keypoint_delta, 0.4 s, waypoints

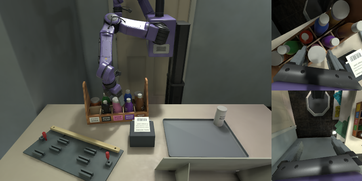R -130 219 1341, 0 100 0, 13 0 -99, 94. L -111 517 807, 19 95 24, 78 0 -62, 69. Base. Camera 640, 0 49 87, 100 1 0

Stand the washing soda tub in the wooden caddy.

R500500500 L548435484501501498492500501 B500500500
